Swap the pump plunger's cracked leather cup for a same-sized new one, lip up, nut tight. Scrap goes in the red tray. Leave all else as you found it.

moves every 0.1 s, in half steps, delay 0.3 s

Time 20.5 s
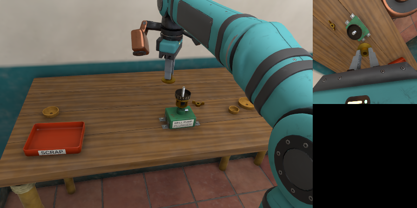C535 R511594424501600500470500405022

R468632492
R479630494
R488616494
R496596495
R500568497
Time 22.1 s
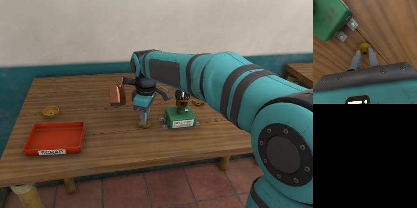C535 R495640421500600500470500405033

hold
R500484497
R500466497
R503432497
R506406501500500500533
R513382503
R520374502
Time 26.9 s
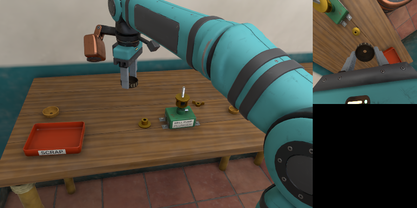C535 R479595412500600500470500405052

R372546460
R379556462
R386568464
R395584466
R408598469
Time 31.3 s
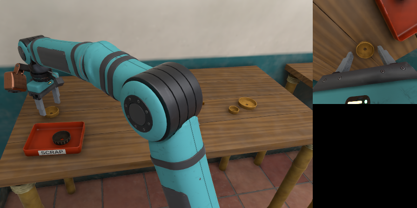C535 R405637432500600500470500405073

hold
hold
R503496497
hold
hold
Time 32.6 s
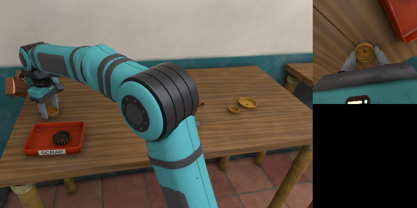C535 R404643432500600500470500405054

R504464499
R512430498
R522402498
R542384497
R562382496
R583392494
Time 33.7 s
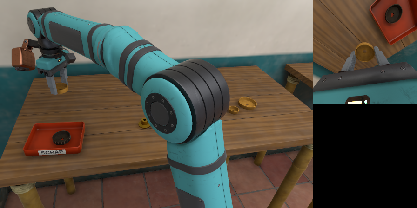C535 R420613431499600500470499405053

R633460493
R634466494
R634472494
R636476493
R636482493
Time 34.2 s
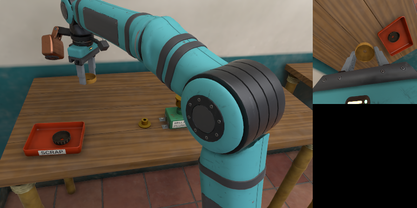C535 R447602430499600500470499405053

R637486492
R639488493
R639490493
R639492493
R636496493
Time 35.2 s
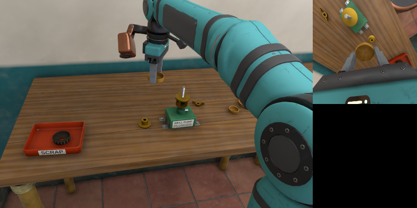C535 R506598428499600500470499405053

R563518498
R530514499
hold
hold
hold
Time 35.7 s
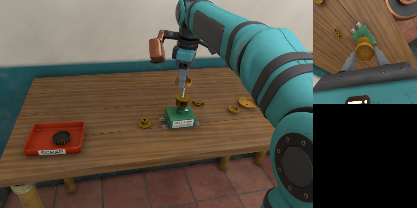C535 R527601427499600500470499405053

R499506498
R499514498
R499524498
R499530498
R500538500
R502546499
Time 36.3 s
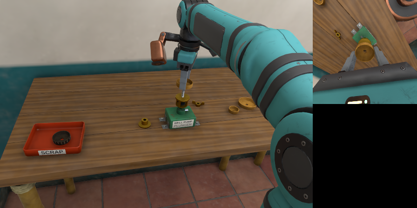C535 R528603427500600500470500405053

R502542499
R500532497
R500516497
hold
hold
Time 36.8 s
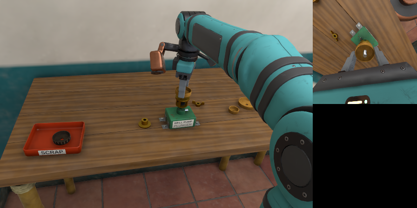C535 R528611427500600500470500405053

R499498498500500500520
hold
hold
hold
hold
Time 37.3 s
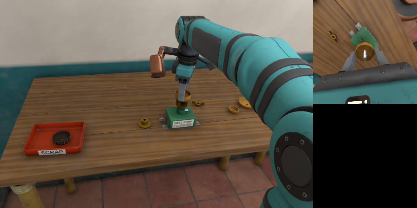C535 R528614427500600500470500405059

R502498499
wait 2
R500484497
R500468497
R499444498
R492430496
R460434492
R424452482500500500467
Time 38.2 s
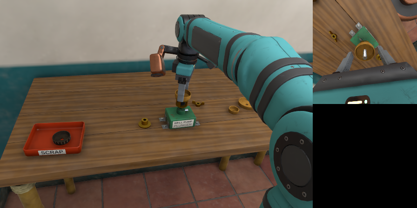C535 R528612427500600500470500405073

R393484479
R385514475
R390546476
R403572478
R425596484
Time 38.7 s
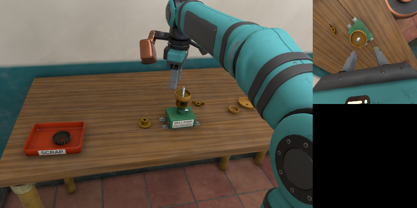C535 R517601425500600500470500405041

R444610488
R465616492
R481610492
R491586495
R497558497
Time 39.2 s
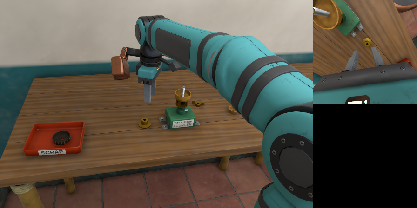C535 R498616421500600500470500405040

R499530498
hold
hold
hold
R502506499
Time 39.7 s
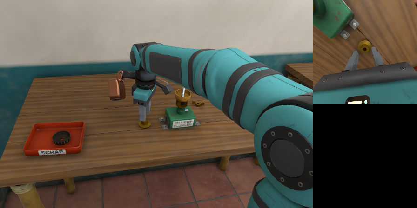C535 R495634421500600500470500405040

R502516499
R502526499
R502526499
R502518499
hold
hold
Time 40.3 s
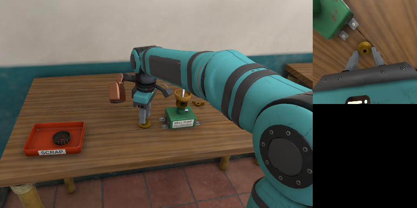C535 R495637421500600500470500405040

hold
R500498497500500500479
hold
hold
hold
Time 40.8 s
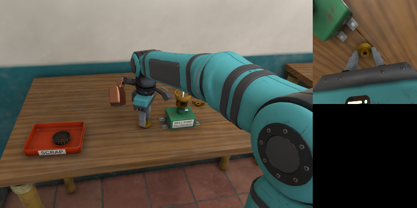C535 R495640421500600500470500405040

hold
R502496499500500500495
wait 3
R502486499
R502470499
R504438499
R506412498
R510388500
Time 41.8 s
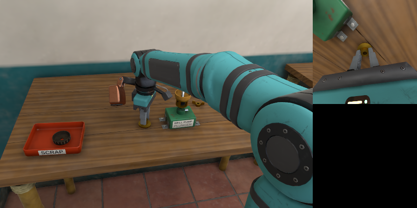C535 R495639421500600499470499405022

R517380502
R527376504
R538380505
R553388508
R571400512
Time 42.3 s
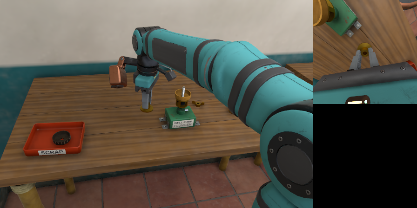C535 R497619421500600500470500405022

R589422515
R605444518
R610472519
R603494517
R576514511
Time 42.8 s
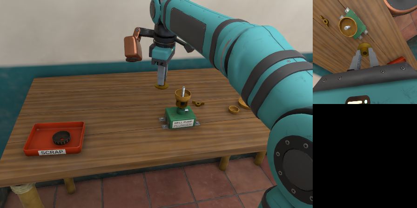C535 R510597424499600500470499405022

R546522506
R520518502
hold
hold
hold
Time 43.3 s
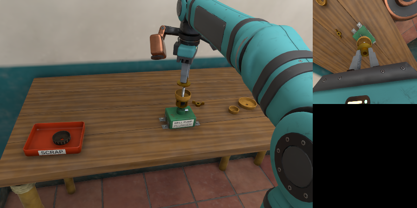C535 R528598427500600499470499405022

R499504498
R499512498
R499522498
R499526498
R499536498
R500542497
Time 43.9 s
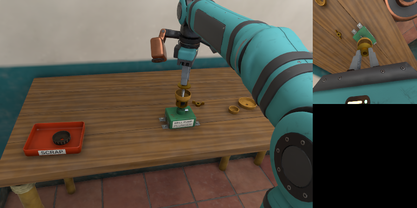C535 R528600427500600499470499405022

R500540497
R500528497
R500514497
hold
hold
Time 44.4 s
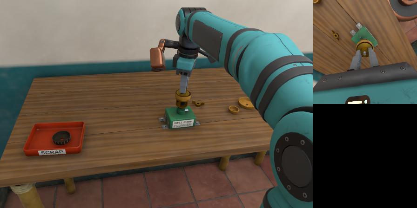C535 R528609427500600499470499405022

hold
hold
R502498499500500500518
hold
hold
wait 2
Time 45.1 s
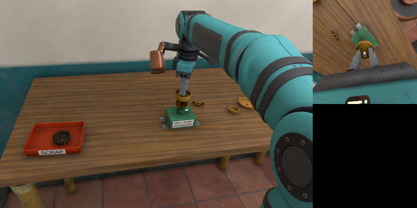C535 R528610427500600500470500405033

hold
R499486498
R500470500
R506448508
R518434519
R541446547
R559472573500500500497
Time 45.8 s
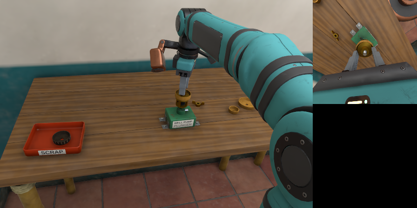C535 R528607427500600499470499405040

R571506591
R574530594
R568556584
R559578570
R546598553
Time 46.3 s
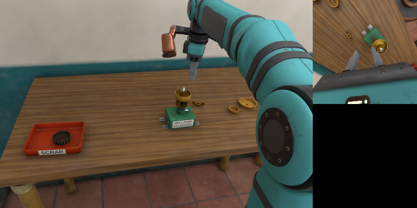C535 R538601440500600499470499405037

R534608539
R520614525
R511606514
R505584506
R503556500
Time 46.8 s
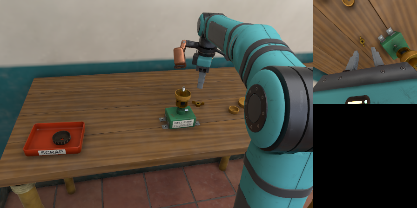C535 R549620454500600499470499405037

R500528497
hold
R499500498
R499498498
hold
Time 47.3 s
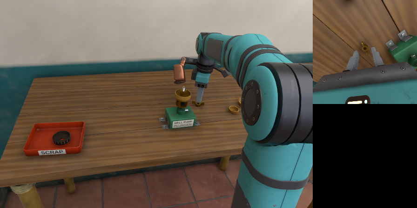C535 R550635455500600499470499405037

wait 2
R499506498
R499514498
R499526498
R499532498
R499532498
R499526498
R500514497
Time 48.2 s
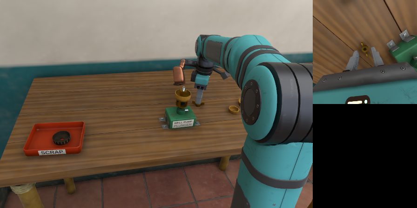C535 R550637455500600499470499405037

hold
hold
hold
R499498498500500500480
hold
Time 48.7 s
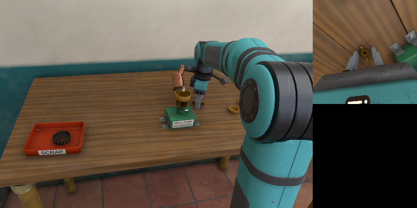C535 R550643455500600499470499405037

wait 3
R500498497500500500495
hold
hold
R499484498
R499468498
R497436497
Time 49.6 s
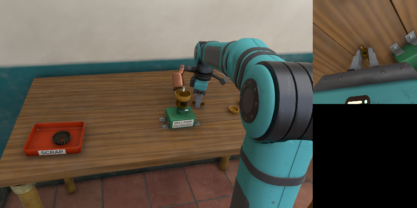C535 R550643455500600499470499405021

R496410495
R492388491
R489378483
R481376474
R474378465
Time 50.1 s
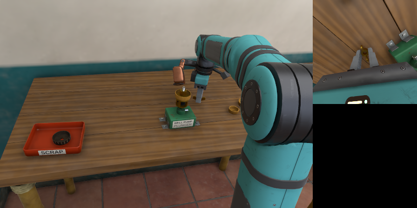C535 R550634455500600499470499405021

R463390451
R451402437
R440424420
R433446410
R430474407
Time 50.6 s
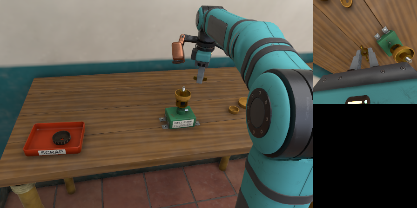C535 R546609450500600500470500405021

R434496415
R451514437
R471522461
R488518482
hold
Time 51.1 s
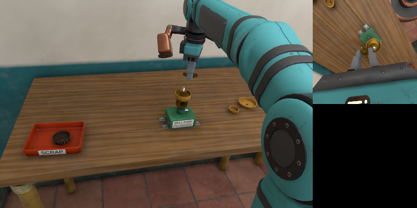C535 R532598432500600500470500405021

R500500497
hold
hold
R500504497
R500508497
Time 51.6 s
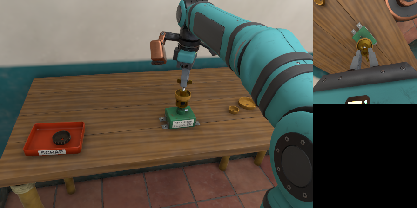C535 R528602427500600499470499405021

R500514497
R502514499
R502514499
R500512500
R499508498
hold
